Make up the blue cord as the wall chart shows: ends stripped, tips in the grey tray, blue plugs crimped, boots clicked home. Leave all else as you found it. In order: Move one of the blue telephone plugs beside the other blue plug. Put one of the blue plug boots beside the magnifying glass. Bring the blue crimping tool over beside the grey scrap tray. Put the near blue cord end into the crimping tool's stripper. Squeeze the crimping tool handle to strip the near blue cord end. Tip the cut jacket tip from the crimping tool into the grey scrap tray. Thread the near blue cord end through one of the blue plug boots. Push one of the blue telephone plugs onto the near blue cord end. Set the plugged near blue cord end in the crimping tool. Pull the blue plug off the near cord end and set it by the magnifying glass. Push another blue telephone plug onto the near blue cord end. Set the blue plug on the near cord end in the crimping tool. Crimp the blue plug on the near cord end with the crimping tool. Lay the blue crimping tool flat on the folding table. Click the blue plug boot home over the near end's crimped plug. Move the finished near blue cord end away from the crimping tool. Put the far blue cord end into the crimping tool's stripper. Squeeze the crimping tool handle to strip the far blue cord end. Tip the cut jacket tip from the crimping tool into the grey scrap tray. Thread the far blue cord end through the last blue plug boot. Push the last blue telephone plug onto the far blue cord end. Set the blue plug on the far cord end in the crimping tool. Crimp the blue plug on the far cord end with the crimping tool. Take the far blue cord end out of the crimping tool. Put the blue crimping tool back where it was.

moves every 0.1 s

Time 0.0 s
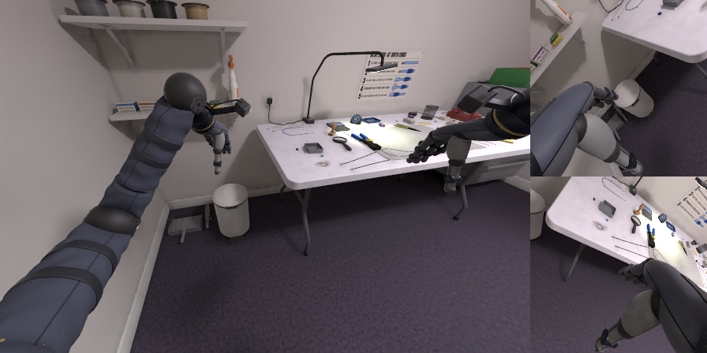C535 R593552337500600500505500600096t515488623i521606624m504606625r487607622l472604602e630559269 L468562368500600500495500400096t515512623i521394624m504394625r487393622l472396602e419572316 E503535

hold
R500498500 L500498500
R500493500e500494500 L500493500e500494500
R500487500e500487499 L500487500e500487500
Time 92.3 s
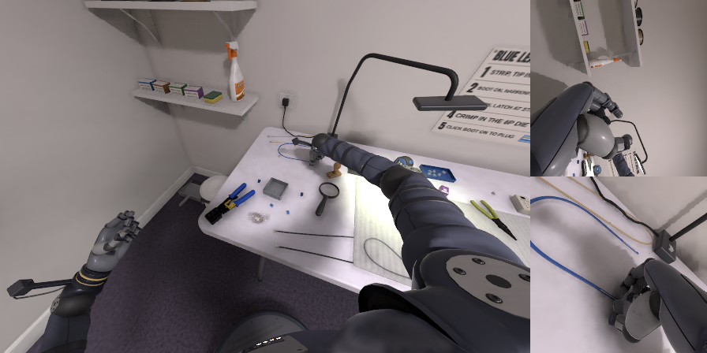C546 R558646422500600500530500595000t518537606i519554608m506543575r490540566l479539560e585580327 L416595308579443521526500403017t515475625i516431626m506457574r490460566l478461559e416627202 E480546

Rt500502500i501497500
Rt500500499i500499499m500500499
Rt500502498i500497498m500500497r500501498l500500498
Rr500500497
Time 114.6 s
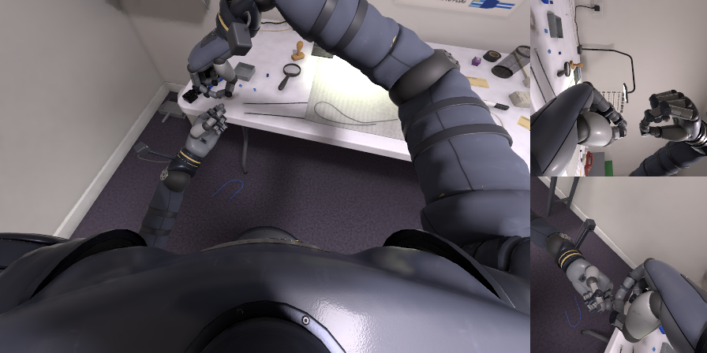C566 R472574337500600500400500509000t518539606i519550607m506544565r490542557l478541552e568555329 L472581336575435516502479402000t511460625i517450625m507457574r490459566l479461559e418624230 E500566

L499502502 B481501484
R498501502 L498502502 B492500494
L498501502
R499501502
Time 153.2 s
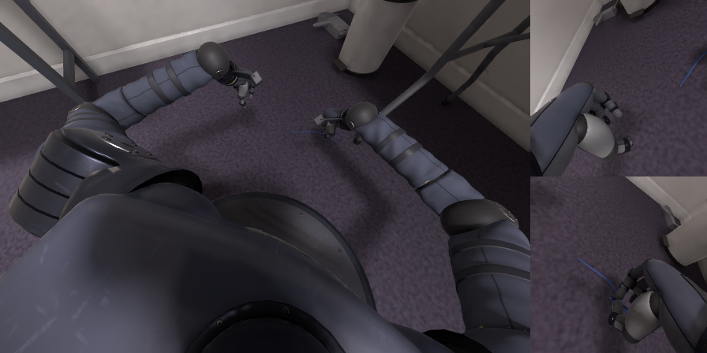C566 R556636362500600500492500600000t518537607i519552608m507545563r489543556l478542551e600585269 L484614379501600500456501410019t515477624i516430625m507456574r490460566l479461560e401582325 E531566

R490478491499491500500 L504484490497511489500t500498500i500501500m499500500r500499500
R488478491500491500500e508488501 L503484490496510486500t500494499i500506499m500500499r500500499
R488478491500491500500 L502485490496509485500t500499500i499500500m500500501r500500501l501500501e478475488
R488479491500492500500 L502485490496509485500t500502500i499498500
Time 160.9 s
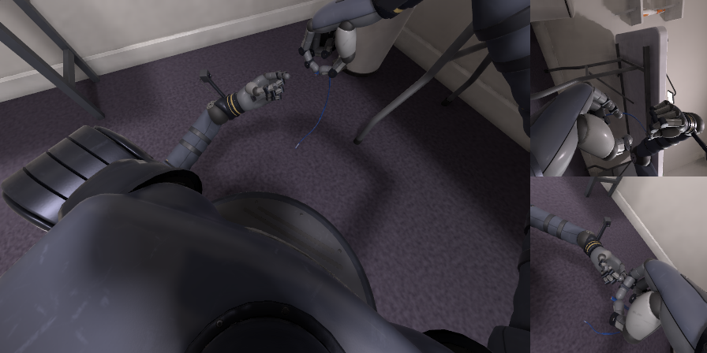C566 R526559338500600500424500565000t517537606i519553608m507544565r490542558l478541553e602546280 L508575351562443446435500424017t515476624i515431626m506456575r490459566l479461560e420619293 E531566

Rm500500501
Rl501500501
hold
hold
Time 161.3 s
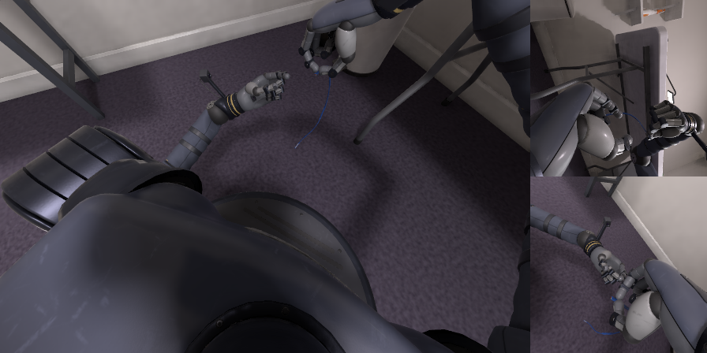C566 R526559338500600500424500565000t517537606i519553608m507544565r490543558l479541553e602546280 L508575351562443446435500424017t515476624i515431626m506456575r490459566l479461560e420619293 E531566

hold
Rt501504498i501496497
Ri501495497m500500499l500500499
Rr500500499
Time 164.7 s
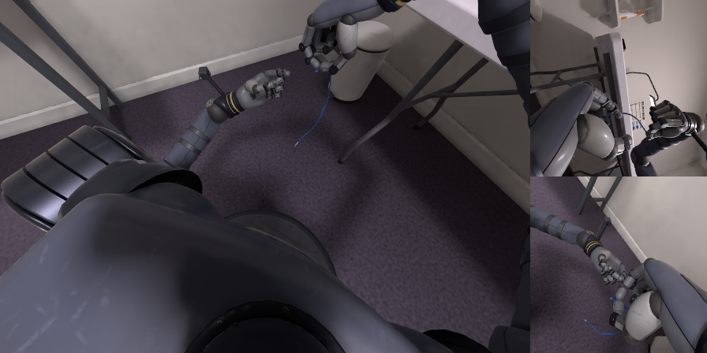C566 R526558338500600500424500565000t517537606i519553608m507544563r490542556l478542551e601545280 L508573351562443446435500424017t515476624i515431626m506456575r490459566l479461560e420619293 E531566

R500480500e500480500 L500481500e500480499
R500479500e500480500 L500479500e500479500
R500479499e500480500 L500480500e500479499
R500479499e500479500 L500479500e500479500
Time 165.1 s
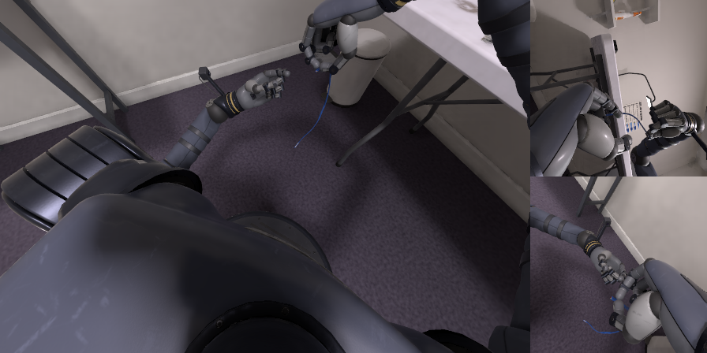C566 R526558338500600500424500565000t517537606i519553608m507544563r490542556l478542551e601545280 L508573351562443446435500424017t515476624i515431626m506456575r490459566l479461560e420619293 E531566

R500479500e500478500 L500478500e500479500
R500478500e500478500 L500478500e500479500
R500479500e500479500 L500480500e500479499
R500479500e500479500 L500479500e500479500
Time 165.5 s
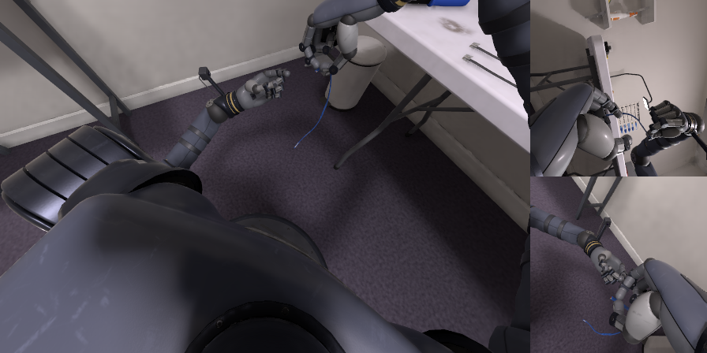C566 R526558338500600500424500565000t517537606i519553608m507544563r490542556l478542551e602545280 L508573351562443446435500424017t515476624i515431626m506456575r490459566l479461560e420619293 E531566

R500479500e500479500 L500479499e500479500
R500480500e500480500 L500480499e500479500
R500480500e500480500 L500480500e500479500
R500478500e500479500 L500478500e500479500
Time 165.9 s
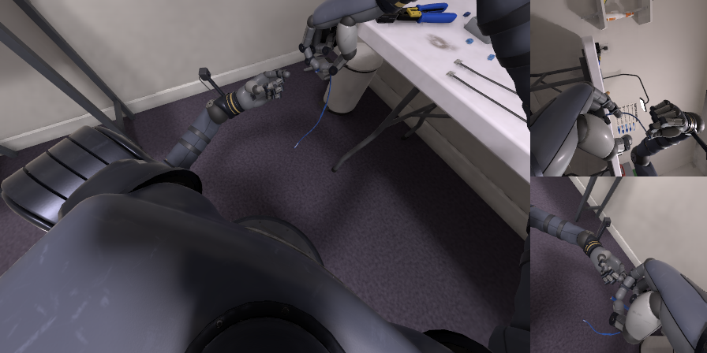C566 R526558338500600500424500565000t517537606i519553608m507544563r490542556l478542551e602545280 L508573351562443446435500424017t515476624i515431626m506456575r490459566l479461560e420619293 E531566

R500478499e500479500 L500478500e500479500
R500479499e500479500 L500479500e500479500
R501480500e500479500 L500479500e500479500
R500480500e500479500 L500480500e500479500
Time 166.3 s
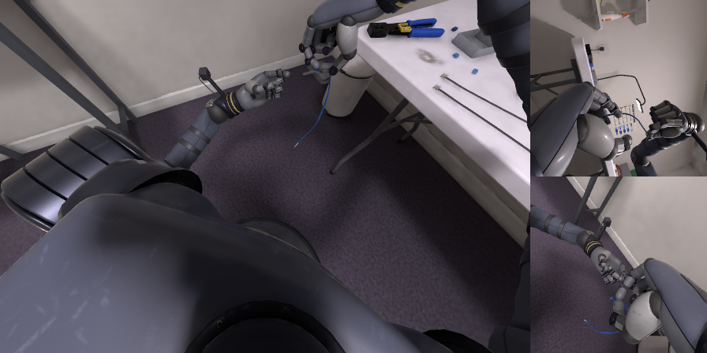C566 R526558338500600500424500565000t517537606i519553608m507544563r490542556l478542551e602545280 L508573351562443446435500424017t515476624i515431626m506456575r490459566l479461560e420619293 E531566

R500481500e500480500 L500482500e501480499
R500484500e501482500 L500485500e501481498
R500488500e501486500 L500488500e501485498
R500492500e500491500 L500491500e500490499
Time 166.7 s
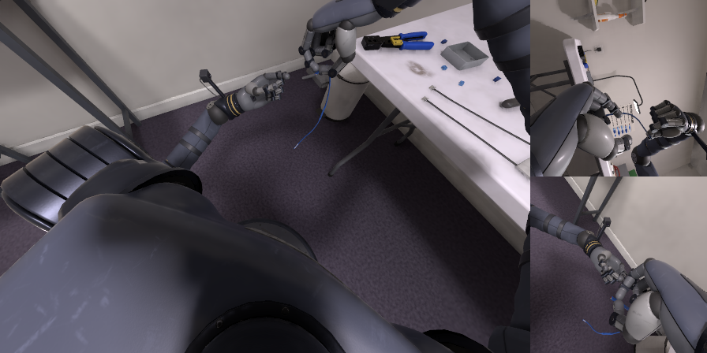C566 R526559338500600500424500565000t517537606i519553608m507544563r490542556l478542551e602546280 L508575351562443446435500424017t515476624i515431626m506456575r490459566l479461560e420619293 E531566

R500495500e500495500 L500494500e500495500
R500497500
hold
hold
hold
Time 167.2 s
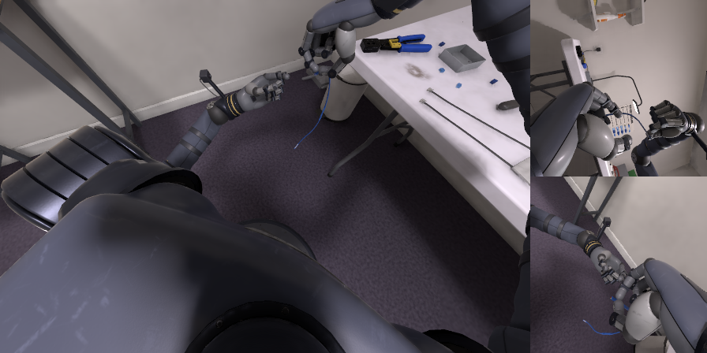C566 R526559338500600500424500565000t517537606i519553608m507544563r490542556l478542551e602546280 L508575351562443446435500424017t515476624i515431626m506456575r490459566l479461560e420619293 E531566

R500498500t501504499i501495496m500501499r500501499 L500498500
R500494500e500494500 L500494500e500494500
R500488500e500488500 L500488500e500488500
R500483499e500483500 L500483499e500482500
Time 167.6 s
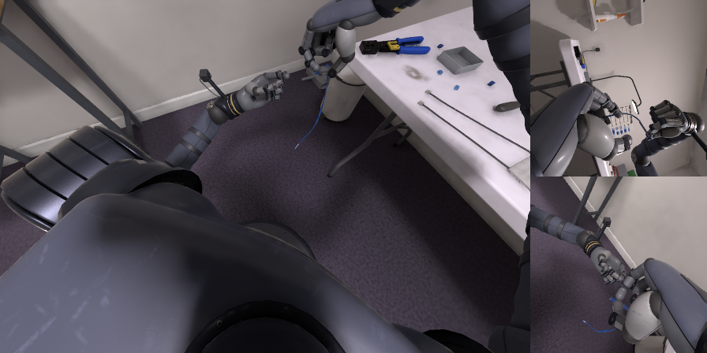C566 R526559338500600500424500565000t518537607i519551606m507545562r490543556l478542551e602546280 L508574351562443446435500424017t515476624i515431626m506456575r490459566l479461560e420619293 E531566

R500479499e500480500 L500479499e499480500
R500475500t500505497i500498500e499477501 L500475500e499479501
R500475500e499477501 L500475500e499479502
R500478500e499479500 L500478500e500479501
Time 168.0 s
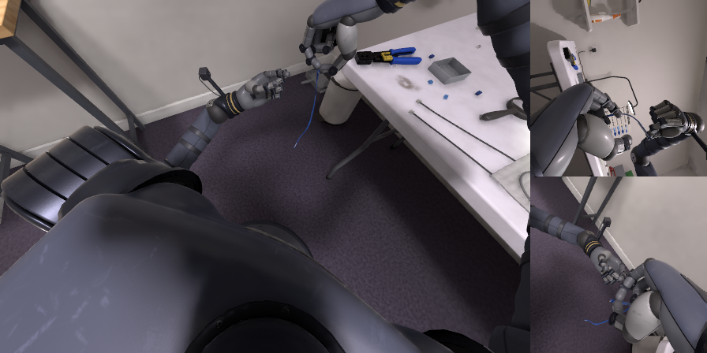C566 R526558338500600500424500565000t517537607i520550606m507545562r490543556l478542551e602545280 L508573351562443446435500424017t515476624i515431626m506456575r490459566l479461560e420619293 E531566

R500478500e500479500 L500479500e500479500
R500478500e500478500 L500478500e500479500
R500480500t501506496i500498500e500479500 L500479500e500480500
R500480500e500480500 L500480500e500480500
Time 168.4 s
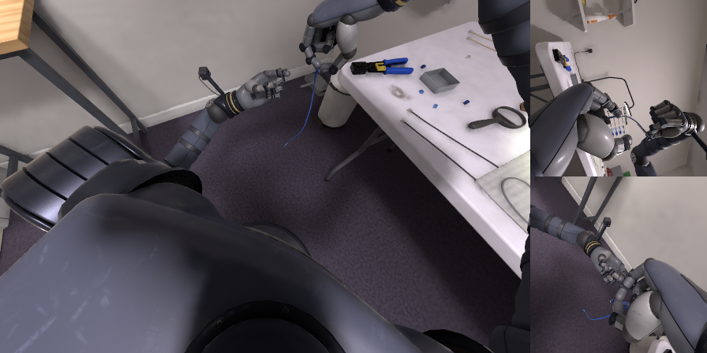C566 R526558338500600500424500565000t517537607i520550606m507545562r490543556l478542551e601545280 L508573351562443446435500424017t515476624i515431626m506456575r490459566l479461560e420619293 E531566

R501480500e500480500 L500481500e500480499
R500480499e500480500 L500480500e500480499
R500480499e500480500 L500479499e500480500
R500480500e500480500 L500480499e500480500
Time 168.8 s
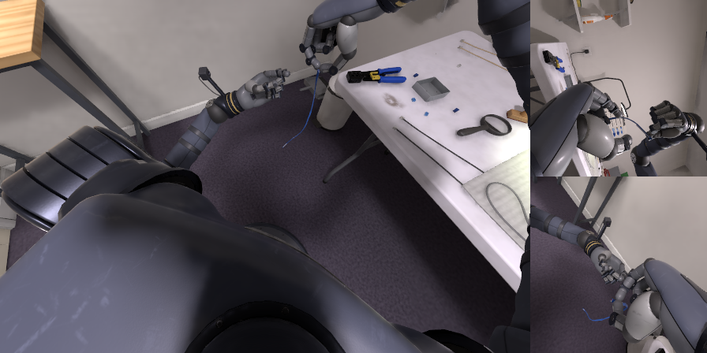C566 R526558337500600500424500565000t517537607i519551606m507545562r490543556l478542551e602545280 L508573351562443446435500424017t515476624i515431626m506456575r490459566l479461560e420619293 E531566

R500480500e500480500 L500481500e500480500
R500479500e500480500 L500480500e500480500
R500480500i500499501e500480500 L500480500e500480500
R500481500e500480500 L500480500e500480500
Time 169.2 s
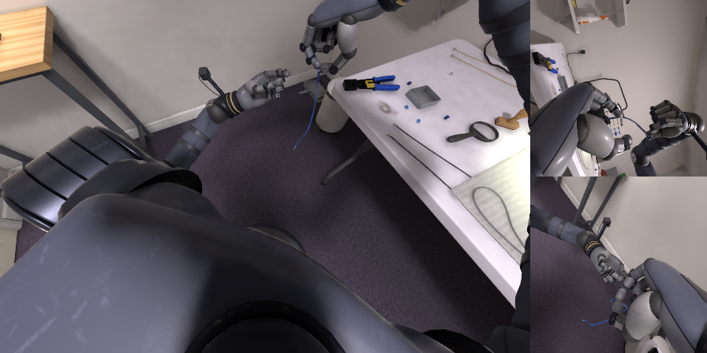C566 R526558338500600500424500565000t517537607i519551607m507545562r490543556l478542551e601545280 L508573351562443446435500424017t515476624i515431626m506456575r490459566l479461560e420619293 E531566

R500480500e500480500 L500479500e500480500
R500480500t501507496i501496498e500480500 L500480500e500480500
R500482499t501504498i501497498m500500501e500481500 L500482500e501480499
R500486499t501503498m500499502r500499502l501499501e501484499 L500487500e502481498
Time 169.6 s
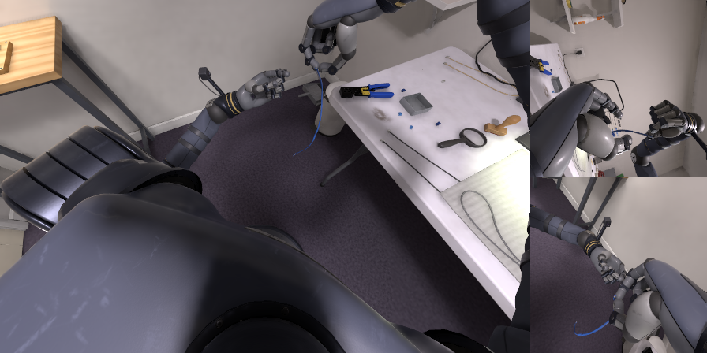C566 R526558338500600500424500565000t518538606i519553609m507545563r490543556l478542551e602545280 L508573351562443446435500424017t515476624i515431626m506456575r490459566l479461560e420619293 E531566

R500492500m500499503r500499503l501499502e501490499 L500492500e501488498
Rm500499503r500499503l501499503
Rm500500503r500499502
hold
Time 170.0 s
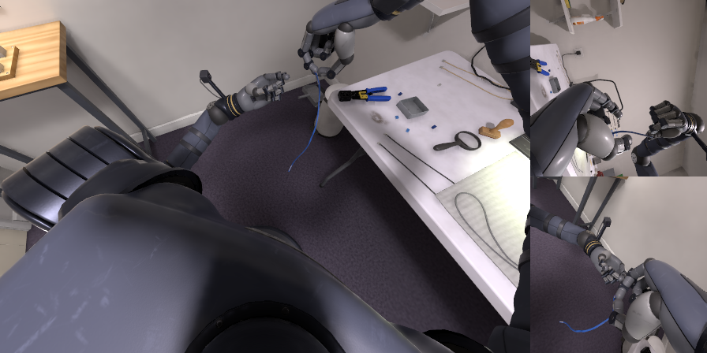C566 R526560338500600500424500565000t518538606i519552609m507544566r490542559l479540554e602546280 L508575351562443447435500424017t515476624i515431626m506456575r490459566l479461560e420619292 E531566

hold
hold
hold
R500499500 E488492
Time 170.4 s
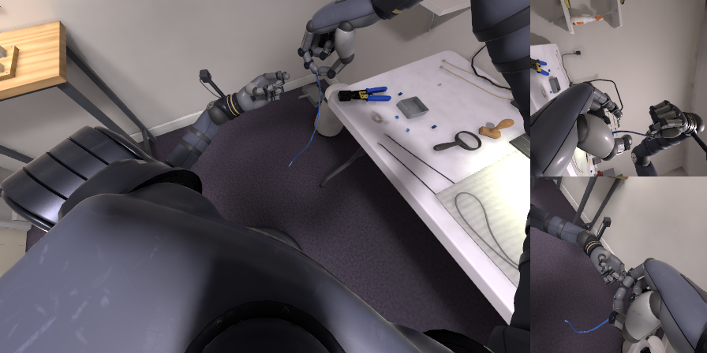C566 R526560338500600500424500565000t518538606i519552609m507544567r490541560l479540554e602546280 L508575351562443446435500424017t515476624i515431626m506456575r490459566l479461560e420619293 E531566

E463478
E437463
E426457
E439464
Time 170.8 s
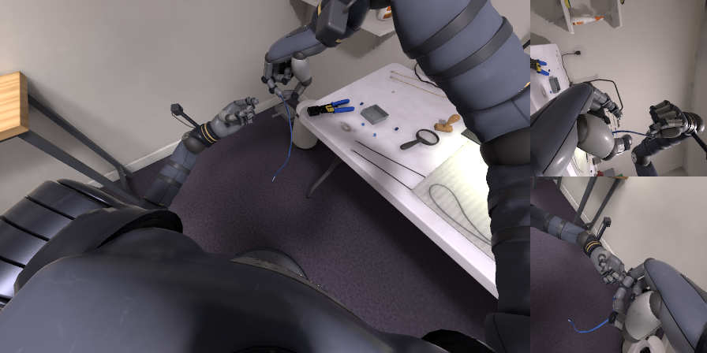C559 R505561339500600500412500548000t518538606i519552609m507544567r490541560l479540554e591548298 L485576349572443461452500412017t515476624i515431626m506456575r490459566l479461560e411621273 E519559

hold
hold
hold
hold
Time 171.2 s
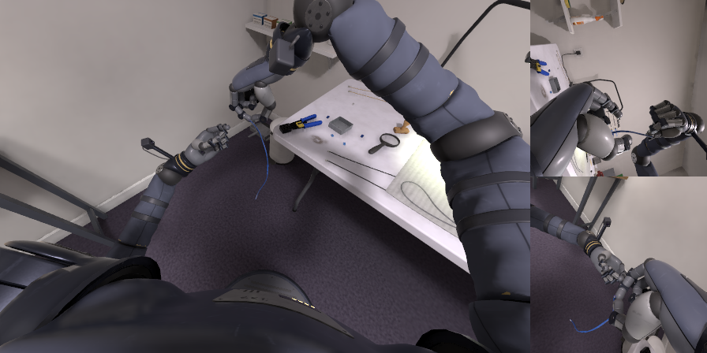C555 R492562337500600500407500537000t518538606i519552609m507544567r490541560l479540554e583549308 L471577345576443470463500407017t515476624i515431626m506456575r490459566l479461560e407622260 E512555

hold
hold
hold
hold
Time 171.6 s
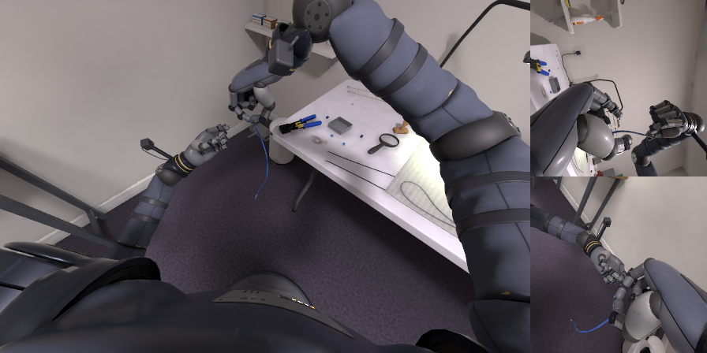C555 R492562337500600500407500537000t518538606i519552609m507544567r490541560l479540554e583549308 L471577344576443470463500407017t515476624i515431626m506456575r490459566l479461560e407622260 E512554

hold
Rt500503499r500500501l500500501
hold
hold
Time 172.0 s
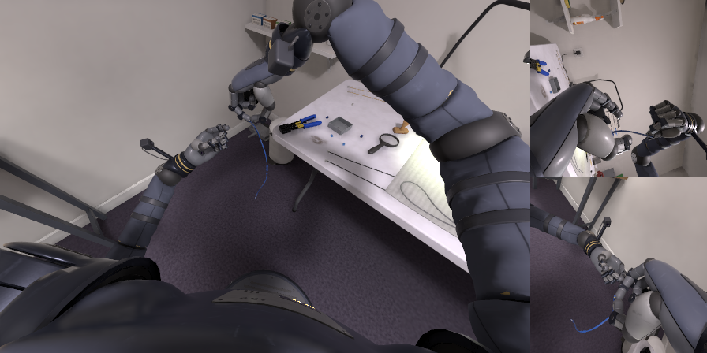C555 R492562337500600500407500537000t518538606i519552609m507544567r490541560l479540555e583549308 L471577344576443470463500407017t515476624i515431626m506456575r490459566l479461560e407622260 E512554

hold
hold
hold
hold
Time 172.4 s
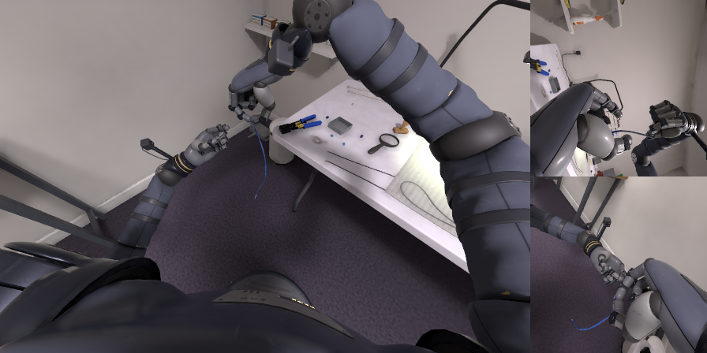C555 R492562337500600500407500537000t518538606i519552609m507544567r490541561l479540555e583549308 L471577344576443470463500407017t515476624i515431626m506456575r490459566l479461560e407622260 E512554

hold
hold
hold
hold
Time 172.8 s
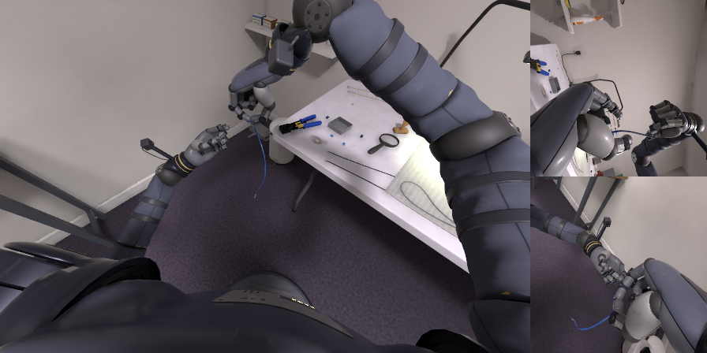C555 R492562337500600500407500537000t518538606i519552609m507544567r490541561l479540555e583549308 L471577344576443470463500407017t515476624i515431626m506456575r490459566l479461560e407622260 E512554

hold
hold
hold
hold
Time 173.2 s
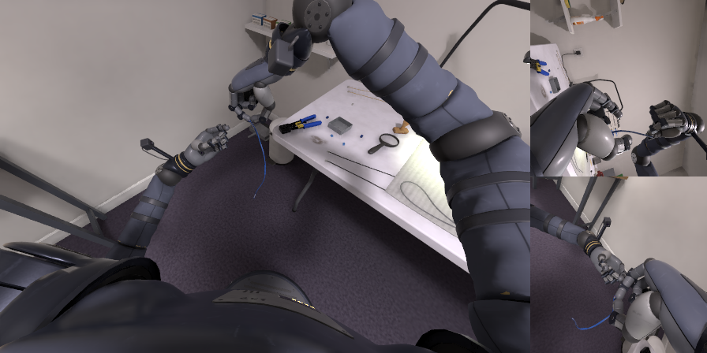C555 R492562337500600500407500537000t518538606i519552609m507544567r490541561l479540555e583549308 L471577344576443470463500407017t515476624i515431626m506456575r490459566l479461560e407622260 E512554

R503495501500503500500 L495504501504499507500t500498501i500504500
R506491501500507500500 L490509503509498513500t500498500i500504499
R507489501500508500500 L487511504511498515500t501493499i501509498m500500498r500500498l500500498
R506489502500508500500 L488511503510498515500t500498499i500503499m500500499r500500499l500501500
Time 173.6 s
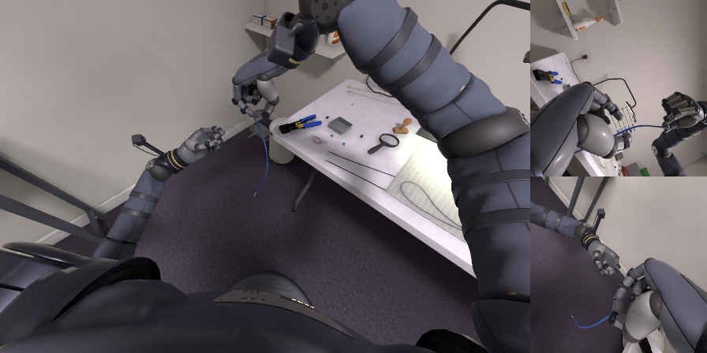C555 R494558338500600500411500545000t518538606i519552609m507544567r490541561l479540555e584546307 L467582346586461466465505406010t516471624i516438624m506456573r490460565l479461559e403619262 E512554

R506489502500508500500 L488511503510498516500t500494499i500506499m500500499r500500499l500500499
R507489502500508500500 L488511504510498516500t499501501i499497501m500500501r500500501l500500501
R507489502500509500500 L489510503510498515500t500498500i500501500r499500500l500499500
R506490501500509500500 L489510503511498515500t500502501i500496501r500500501l500500501
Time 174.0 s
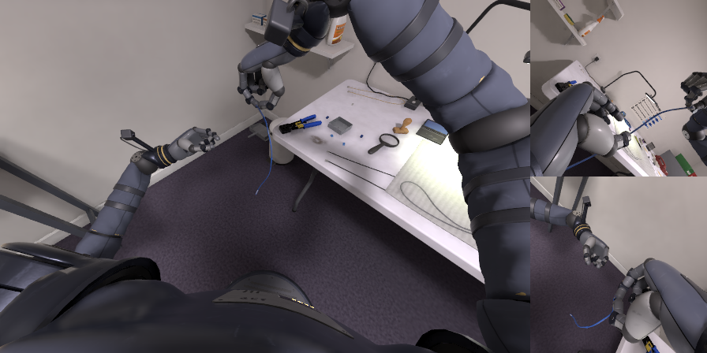C555 R497554339499600500418500557000t518538606i519552609m507544567r490541561l479540555e586543306 L462588347593488465466512407008t515470624i515438625m506456574r490460566l479460559e396614264 E512554

R506490501500508500500 L489511503511498516500
R507489502500508499500 L489510503510497516500e484486502
R507489502500508499500 L489510502510497515500e485486500
R506489501500508500500 L489510502510498515500
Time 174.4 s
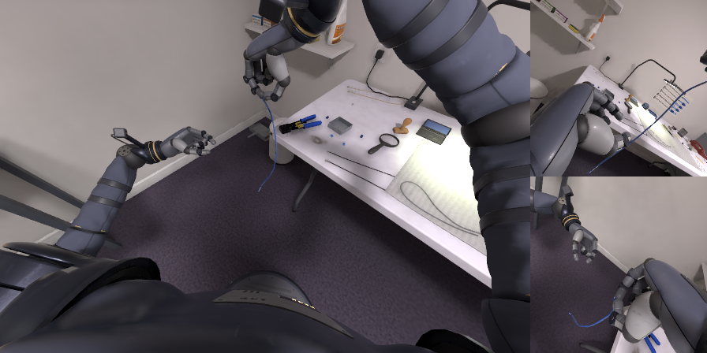C555 R500549339500600500425500566000t518538606i519552609m507544567r490541561l479540555e587539305 L457593348594515469466518408011t515472625i516435625m506456574r490460566l479461560e390608265 E512554

R506490501500508500500 L490511502510498516500
R507490502500508500500 L490511502510498516500
R507489502500508500500 L490511502510498515500
R506489502500508500500 L490510502511498515500
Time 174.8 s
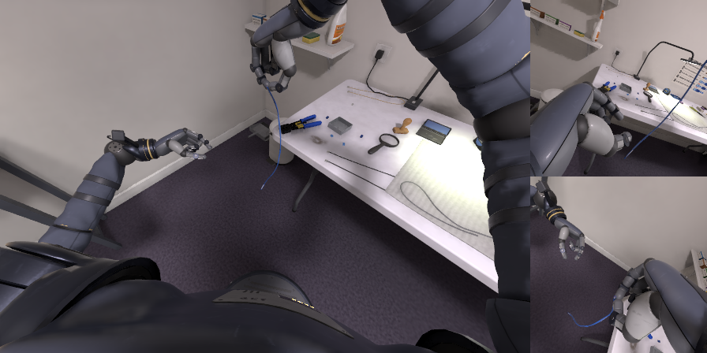C555 R503545340499600500434500575000t518538606i519552609m507544567r490541561l479540555e588535304 L452599350588541476464524410011t515472625i516435625m506456574r490460566l479461560e385604264 E512554

R506489502500508500500 L492510502511498515500
R506489501500508500500 L495510503510498515500
R507490501500509500500 L500509503508502516500
R507490502500509499500 L505507503507506516500
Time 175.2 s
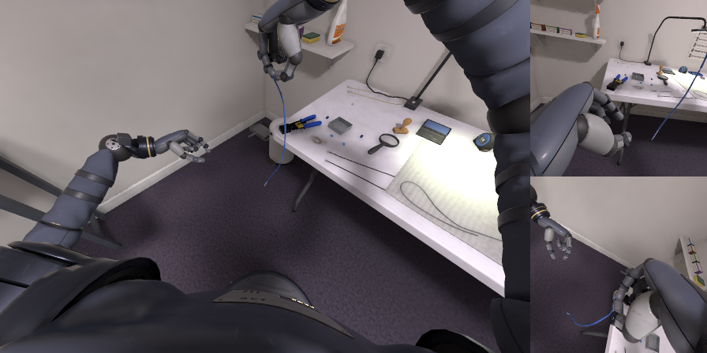C555 R505540341499600500444500583000t518538606i519552609m507544567r490541561l479540555e588531304 L451604351575563482457527414011t515472625i516435625m506456574r490460566l479461560e381599265 E512554

R506490502500508500500 L509506503507507515500
R506489502500508500500 L511506503506507515500
R507489502500508500500 L512505503506507515500
R507489501500508500500 L512505503506507515500
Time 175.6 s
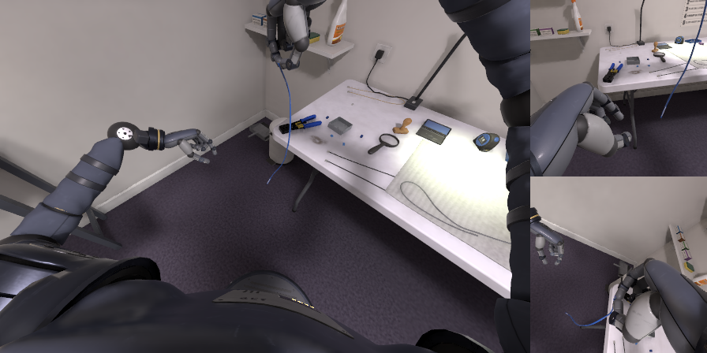C555 R508535342499600500455500589000t518538606i519552609m507544567r490541561l479540555e588527303 L455608353557580482442524422011t515472625i516435625m506456574r490460566l479461560e379594273 E512554

R507489501500508500500 L512506503506508515500
R506489502500508499500 L512506503507508515500
R506490502500508499500 L512506502507507515500
R506490501500508500500 L512506502506507515500
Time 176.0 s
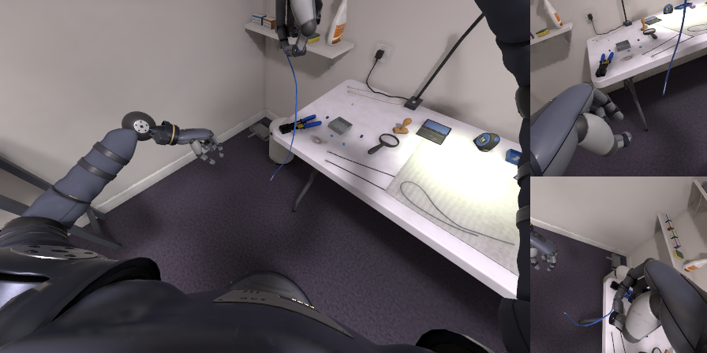C555 R511531343500600500466500594000t518538606i519552609m507544567r490541561l479540555e587523301 L459611354535592485429516432011t515472625i516435625m506456574r490460566l479461560e381591281 E512554

R506490501500508500500 L512506502506507515500
R507489502501508500500 L513506502507507515500
R507489502500509500500 L513506502507507515500
R506489501500509500500e499488495 L512507502506508516500
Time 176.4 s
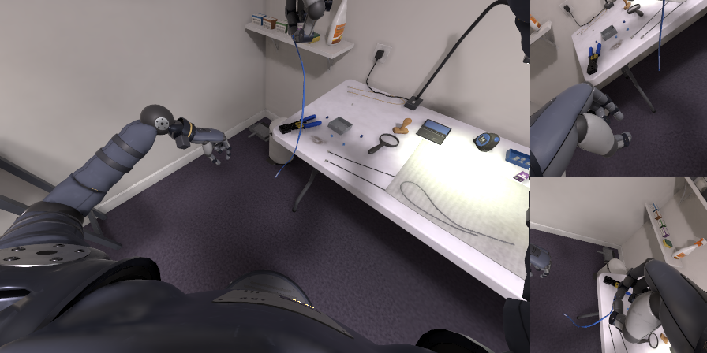C555 R514526343499600500479500598000t518538606i519552609m507544567r490541561l479540555e587519300 L463614355511599492419504441011t515472625i516435625m506456574r490460566l479461560e385590290 E512554

R506490501500508500500e499486494 L512507502506508515500
R507489502500508500500e500485493 L512507502507507515500
R506489502500508500500e499485493 L513506501507507515500
R506490501500508500500e499486493 L514505500507507514500
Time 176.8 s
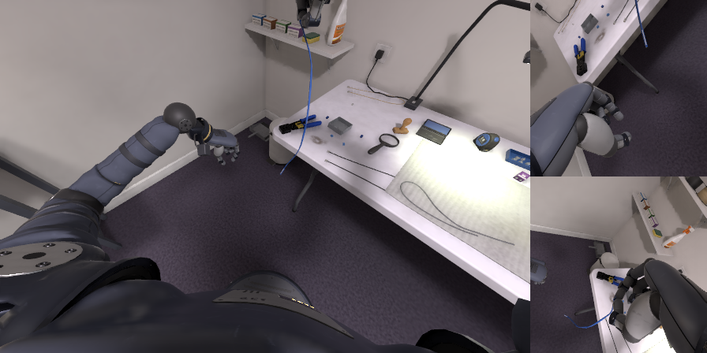C555 R516522344499600500491500600000t518538606i519552609m507544567r490541561l479540555e586513297 L468617356488599501414490450011t515472625i516435625m506456574r490460566l479461560e392591298 E512554

R504494500e500491495 L519502495510507511500
L525499489513508507500
L528498485515508505500
R500500500 L528497485516507504500
